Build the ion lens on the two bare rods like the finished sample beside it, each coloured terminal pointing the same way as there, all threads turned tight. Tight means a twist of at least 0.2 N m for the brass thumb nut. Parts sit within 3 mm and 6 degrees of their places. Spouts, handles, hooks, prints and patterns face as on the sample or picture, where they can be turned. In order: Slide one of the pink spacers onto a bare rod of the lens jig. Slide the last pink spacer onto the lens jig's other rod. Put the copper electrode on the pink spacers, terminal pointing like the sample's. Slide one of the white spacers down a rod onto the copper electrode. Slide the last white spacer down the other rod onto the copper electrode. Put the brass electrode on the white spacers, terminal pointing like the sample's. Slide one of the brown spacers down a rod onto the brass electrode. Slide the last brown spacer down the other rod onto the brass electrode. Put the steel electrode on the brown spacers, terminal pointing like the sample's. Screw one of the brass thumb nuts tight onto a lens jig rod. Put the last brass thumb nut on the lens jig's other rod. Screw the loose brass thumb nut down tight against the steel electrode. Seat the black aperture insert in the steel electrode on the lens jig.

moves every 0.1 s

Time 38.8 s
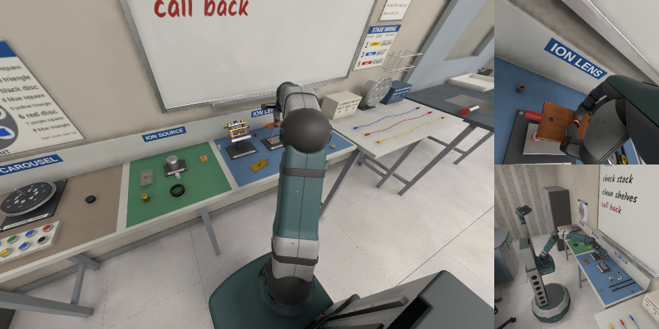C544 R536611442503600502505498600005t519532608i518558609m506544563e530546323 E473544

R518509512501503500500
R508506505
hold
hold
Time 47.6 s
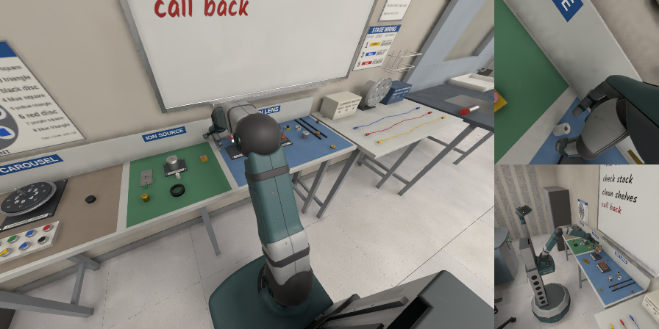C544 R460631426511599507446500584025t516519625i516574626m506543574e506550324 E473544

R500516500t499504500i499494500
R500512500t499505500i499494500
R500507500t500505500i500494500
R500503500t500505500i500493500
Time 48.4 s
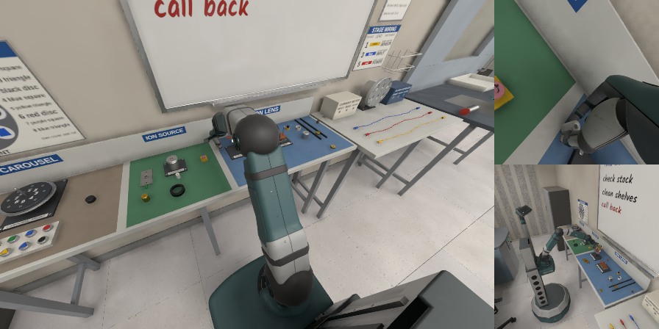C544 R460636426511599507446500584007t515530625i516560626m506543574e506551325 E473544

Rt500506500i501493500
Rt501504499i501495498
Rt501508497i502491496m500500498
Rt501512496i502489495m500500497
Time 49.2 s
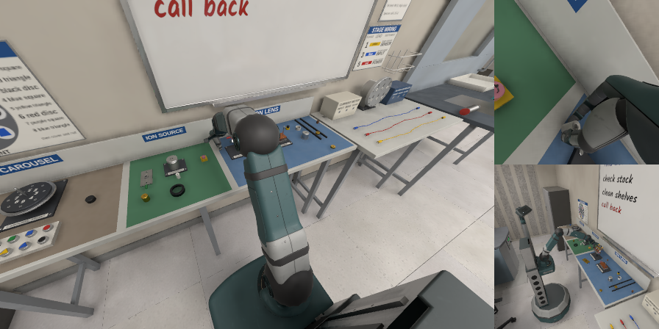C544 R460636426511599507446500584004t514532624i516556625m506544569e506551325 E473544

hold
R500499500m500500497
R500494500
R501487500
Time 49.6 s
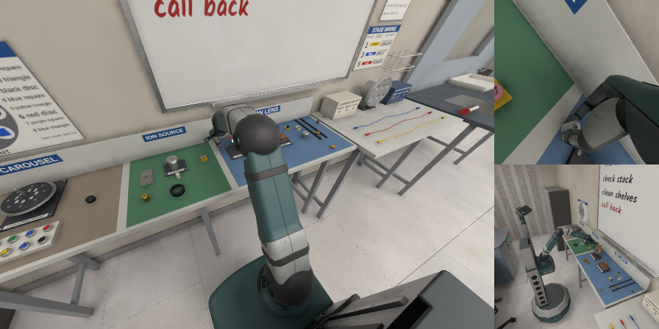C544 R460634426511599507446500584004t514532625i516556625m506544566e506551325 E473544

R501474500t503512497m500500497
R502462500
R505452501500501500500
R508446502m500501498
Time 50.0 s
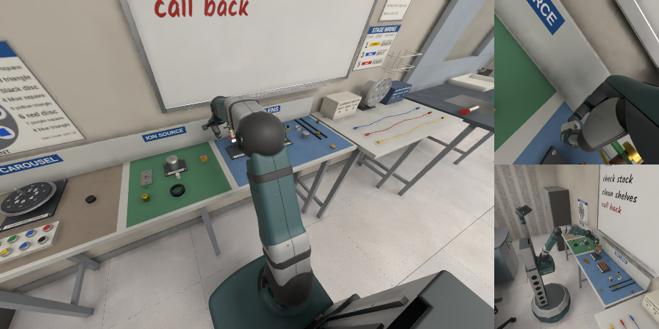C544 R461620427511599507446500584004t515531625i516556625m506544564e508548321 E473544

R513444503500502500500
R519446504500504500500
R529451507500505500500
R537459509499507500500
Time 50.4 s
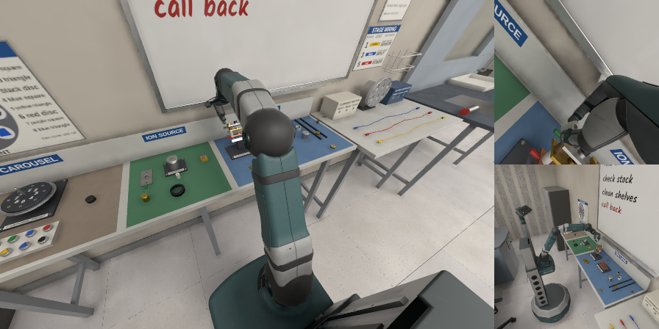C544 R471595429511599506452500588004t515532625i516556625m506545563e511545319 E473544

R546472511499508500500
R553485512500509500500
R556499513500510500500
R557508513500510500500
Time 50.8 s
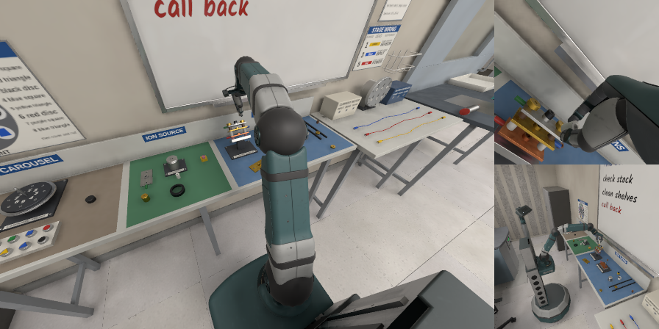C544 R492591435511599504464500593004t515532625i516556625m506545563e517545320 E473544

R557513513500510500500
R558514513500510500500
R557515513500509499500
R557516513500509499500
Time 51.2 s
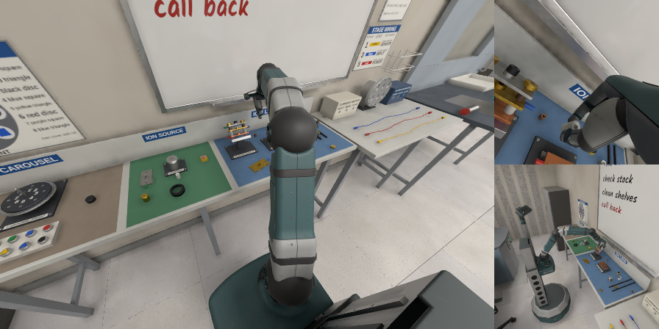C544 R516597440512599502478501598004t515532625i516556625m506545563e523546323 E473544

R556516512501509500500
R556517512501509500500
R554518512500509500500
R550518511500508500500
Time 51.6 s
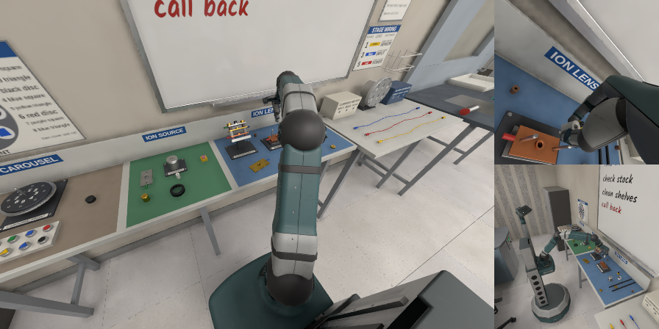C544 R538604446512599501492500600004t515532625i516556625m506545563e530550328 E473544

R538517508500506500500
R524514504
R512508502500501499500
hold
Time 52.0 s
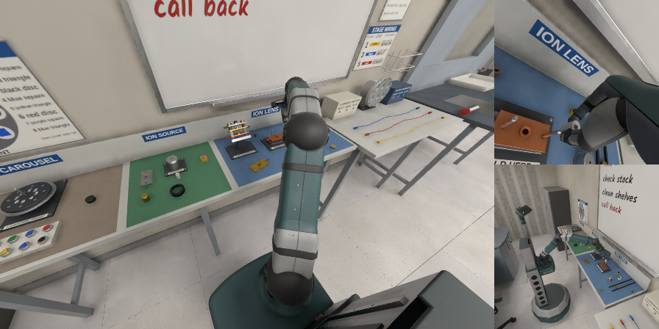C544 R547609448513599500496501600004t515532625i516556625m506545563e534553332 E473544

hold
hold
R500503500
R500507500
R500509500
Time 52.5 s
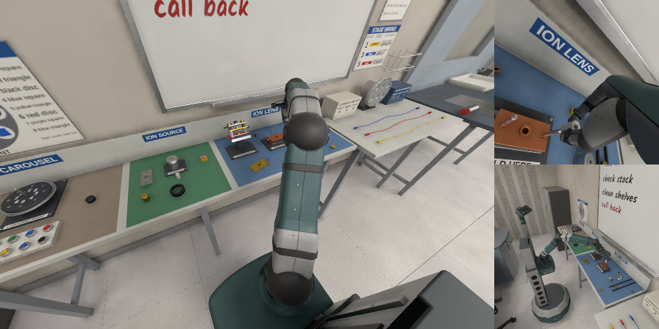C544 R547610448513599500496500600004t515532625i516556625m506545563e534553332 E473544

R500510500
R500514500
R500520500
R499526500
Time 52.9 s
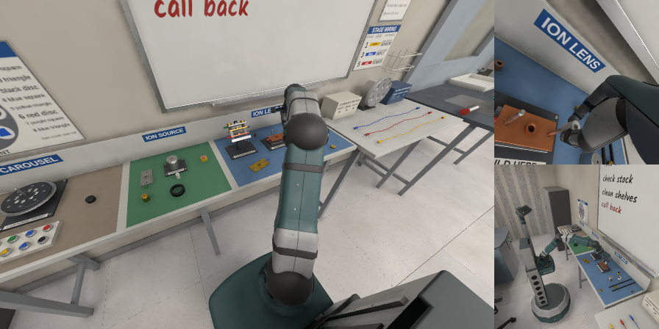C544 R547617448513599500496500600004t515532625i516556625m506545563e534554332 E473544

R499528500i501490497
R500523500
R500515500
R500510499
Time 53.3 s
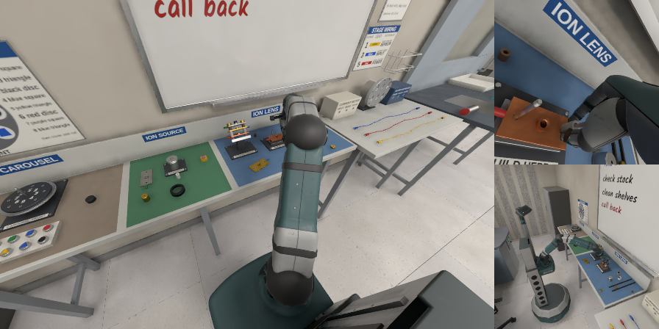C544 R547624449513599501496500600005t516532625i516556626m506546560e534555334 E473544

hold
hold
R501505499500506505500t502511497i501492497
R502501499500512509500t502510497i501493498
R502501499501514510500t502509497i501493498
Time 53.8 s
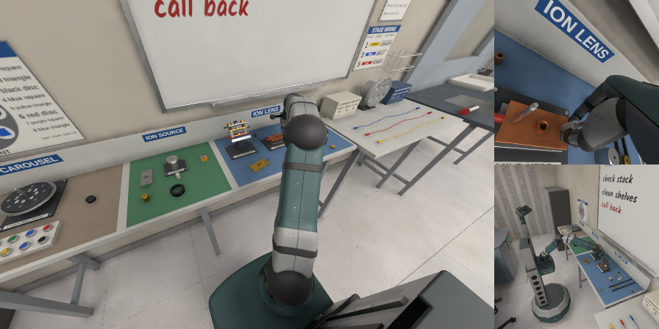C544 R547624449509600500502500600005t516531625i516557626m506546561e535555334 E473544

R501503499502514510500i501493498m500499502
R501504499502513509500t501508498m500500502
R502505499502511507500i501493498m500499503
R501504500501506504500t501507499
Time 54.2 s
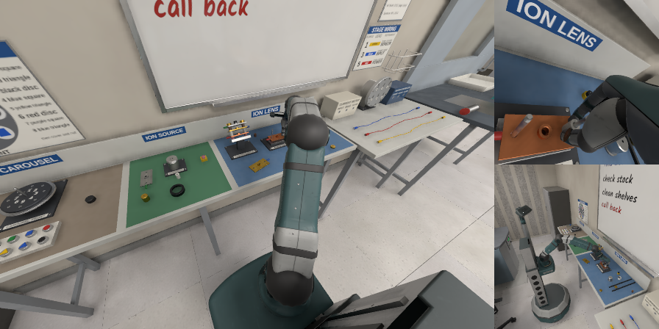C544 R547626448494600501522500597004t516532624i516558626m506545563e535554333 E473544

R501502500t501506499i501494498m500500502
R500501500t501505499i501495498m500500502
Rm500500502
Rm500499502
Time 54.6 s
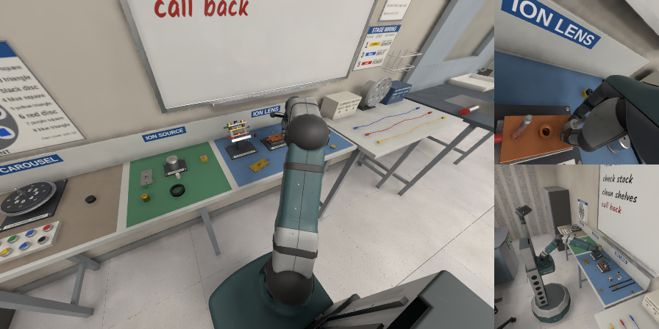C544 R547627448493600501524500597004t516532625i516558626m506544566e535555333 E473544

hold
R500500500t501504499i501496499m500500501
R500498500t500501500i500499500m500501500
R500494500t500499500i500501500m500501499
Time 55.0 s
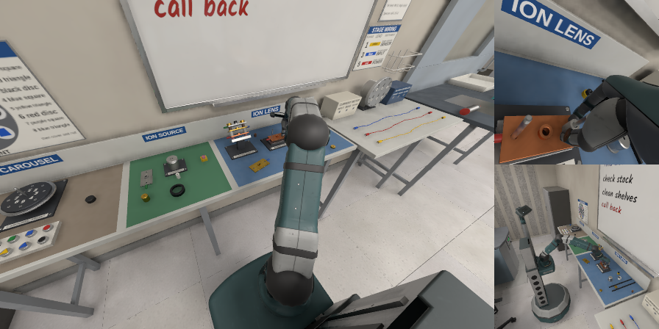C544 R547626448493600501524500597005t516531625i516559626m506544567e535554333 E473544

R500485500t500497500i499503500
R499475499t500495500i499505500
R494464496500499500500t500484499i499517499m500500502
R486460492500497500500t500484499i500520499
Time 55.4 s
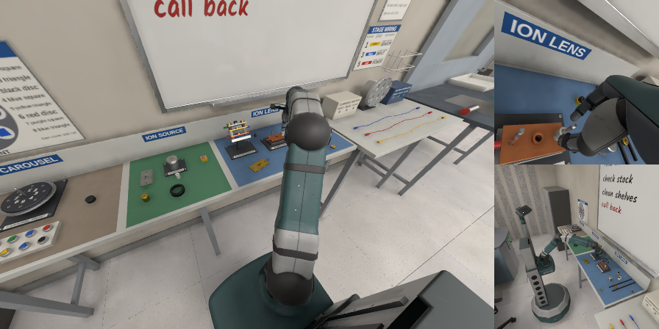C544 R546617447493600501523500597015t515525625i515565626m506545567e534552331 E473544

R471468484500495499500m500498505
R458481477500493500500t500495500i500507500m500499505
R452491473500492500500m500500505
R451496473500491500500
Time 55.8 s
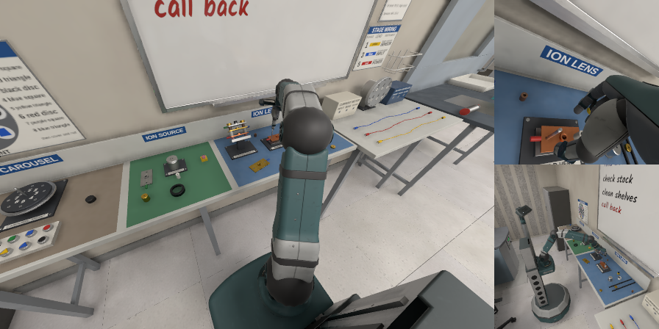C544 R529607437494600502513499599034t515513624i515581625m506544573e529545321 E473544

R450499473499490500500
R449500473499490500500m500500501
R449501472499490500500
R449502472500490500500
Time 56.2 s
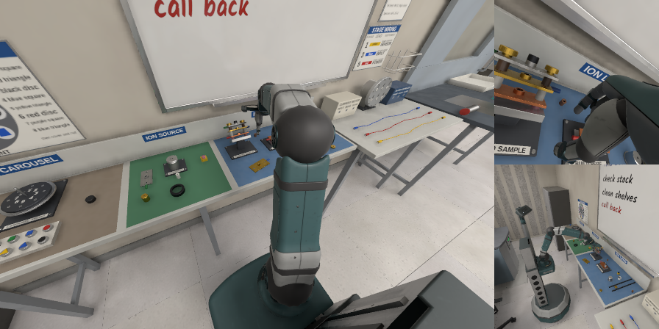C544 R509607424495600500498500600034t515513624i515580625m506544574e524539310 E473544

R449502472500489500500
R448502472499489500500
R449501473499489500500
R448502473500488500500
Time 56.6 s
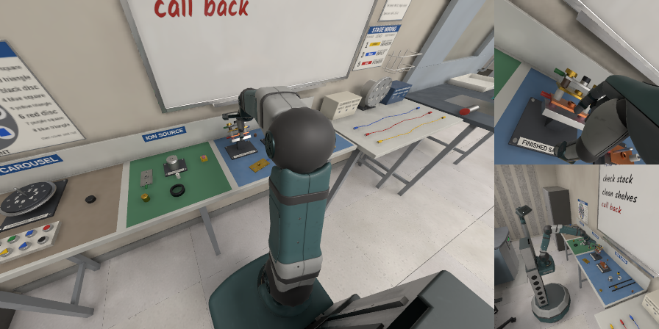C544 R488608412495600499482500598034t515513624i515580625m506544574e521536302 E473544

R448502472500488500500
R448502471500488500500
R448502471500488500500
R448501472500488500500
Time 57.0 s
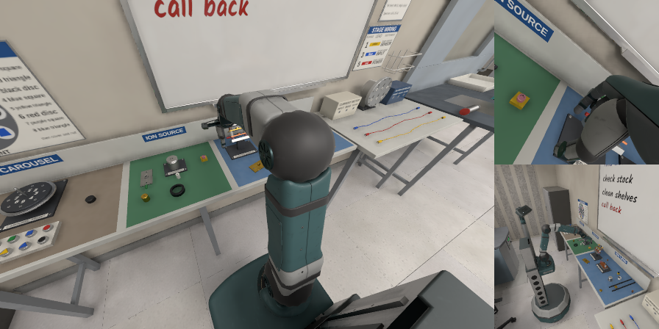C544 R468609400496600499464499593034t515513624i515580625m506544574e518535296 E473544

R448501472499488500500
R448502471499488500500
R448503471500487500500
R448504471500487500500
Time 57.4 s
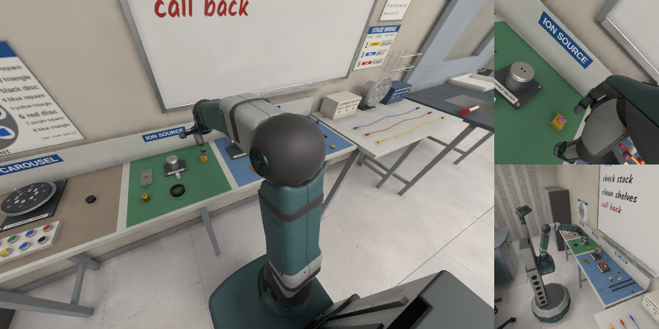C544 R447610388497600499448500585034t515513624i515580625m506544574e515535295 E473544

R449506471500488500500
R450509471500489500500
R453516473500490500500
R459521477500491501500
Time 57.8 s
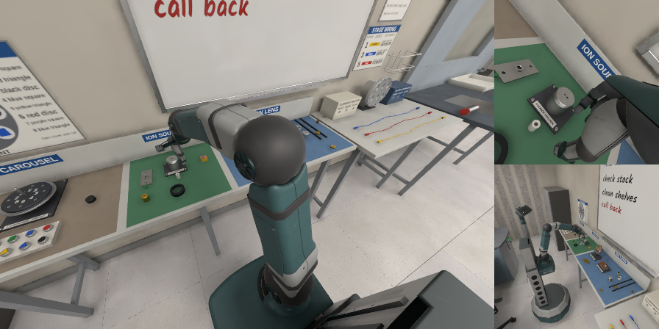C544 R428615376498600498435500576034t515513624i515580625m506544574e509536296 E473544

R473522484500494501500
R486519491
R494512496
hold
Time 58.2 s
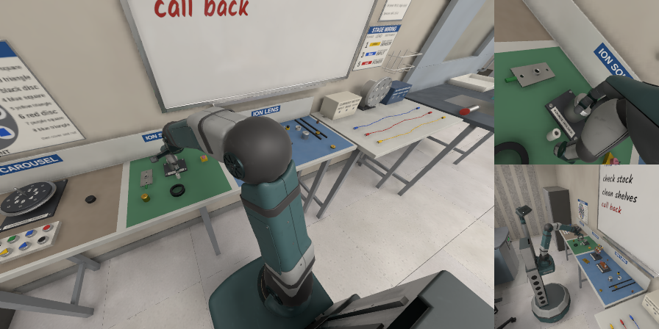C544 R422622373498600498432500573034t515513624i515580625m506544574e505538297 E473544

R499500499500500500500
hold
R500501500t500505500i500495500
R500505501
R500511502t500505500i500495500
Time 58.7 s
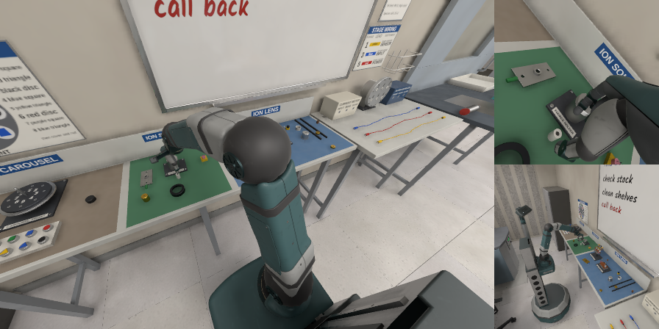C544 R422622373498600498432500573031t515515624i515578626m506544574e505538298 E473544

R499517503t500504500i500495500
R499521502t500504500i500495500
R499521501t500504500i500494500
R500518501t500504500i500494500
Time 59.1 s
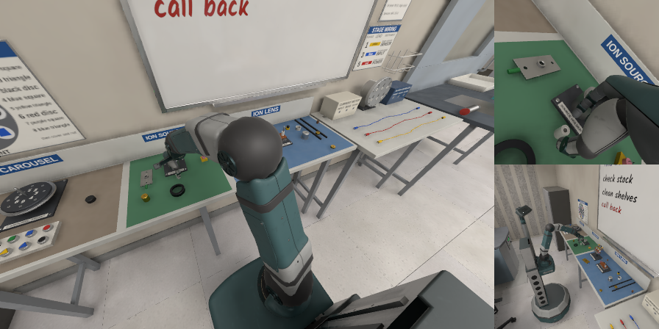C544 R422630373498600498432500573022t516521624i515571626m506544574e502539300 E473544

R500513500t500504500i500494500
R500507500t500504500i500494500
Rt499504500i500494500
Rt499505500i500494500
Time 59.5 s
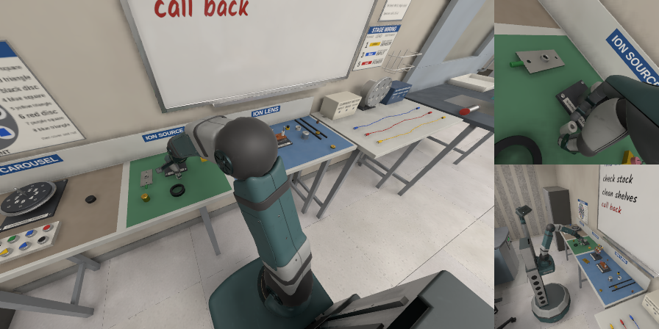C544 R422634373498600498432500573014t516525625i515564626m506544574e501540301 E473544

Rt500505500i501494500
Rt500505500i501494500
Rt500505500i501494500
Rt500505500i501494500
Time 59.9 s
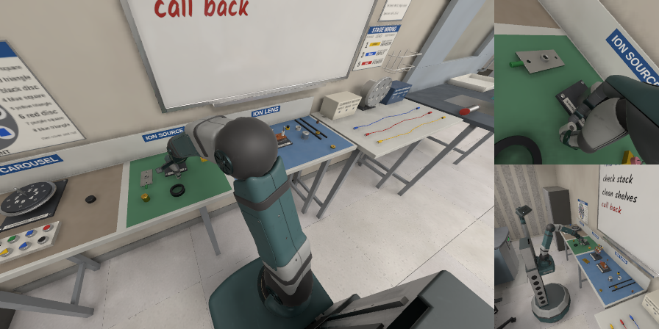C544 R422634373498600498432500573006t515530625i516558626m506544574e501540301 E473544

Rt500504499i500496498m500500499
Rt501507497i501492496m500500497
Rt501511496i501489495
Ri502490496m500500497
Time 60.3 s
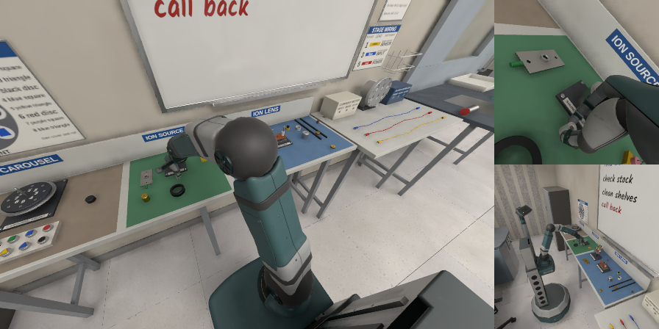C544 R422634373498600498432500573004t515531624i516556625m506544572e501540301 E473544

Rt501511497m500500497
Rm500500497
Rm500500497
hold
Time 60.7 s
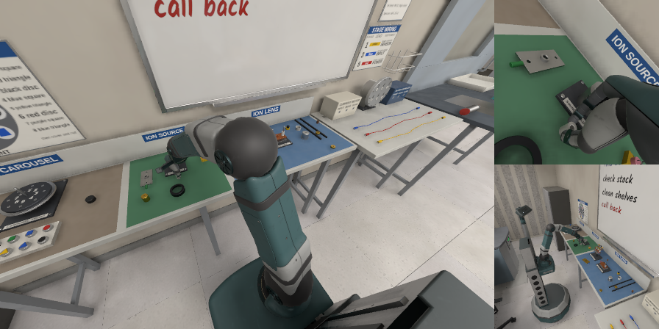C544 R422634373498600498432500573004t515531624i517556625m506544569e501540301 E473544

R501499500m500500497
R501495500
R502488501m500500497
R508477505500502500500
